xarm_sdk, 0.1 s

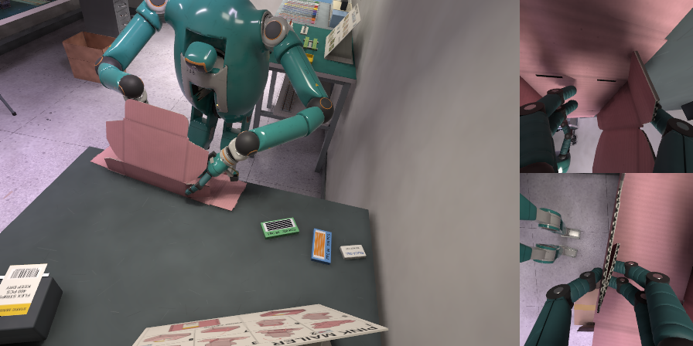R 411 -36 835, -4 25 -97, 97 26 2, 3, tips 0 -12 146, 12 13 144, -12 3 145. L 509 169 842, 27 -63 -73, 96 26 14, 85, tips 0 52 145, 12 -50 147, -12 -50 147. Base. Camera 1112 539 1558, -71 -18 -68, -35 93 12
right.set_servo_cartesian([410.9, -35.9, 835.5, 178.6, -14.5, 105.4])
right.set_gripper_position(21)
right.move_thumb(0.0, -12.4, 145.7)
right.move_index(11.5, 13.0, 144.2)
right.move_middle(-11.5, 2.8, 144.8)
left.set_servo_cartesian([509.3, 169.5, 841.9, 169.4, 42.1, 97.8])
left.set_gripper_position(570)
left.move_thumb(0.0, 51.9, 145.1)
left.move_index(11.5, -49.9, 146.7)
left.move_middle(-11.5, -49.6, 146.7)
base.move(0.0, 0.0, 0.0)

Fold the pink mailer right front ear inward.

right.set_servo_cartesian([410.9, -35.0, 835.5, 178.5, -14.5, 105.4])
right.set_gripper_position(0)
right.move_thumb(0.0, -1.9, 141.7)
right.move_index(11.5, 10.0, 143.3)
right.move_middle(-11.5, -8.2, 138.8)
left.set_servo_cartesian([511.5, 160.9, 842.0, 169.4, 42.1, 94.2])
left.set_gripper_position(562)
left.move_thumb(0.0, 51.1, 145.0)
left.move_index(11.5, -50.2, 146.2)
left.move_middle(-11.5, -49.8, 146.7)
base.move(-0.1, 0.0, 0.0)
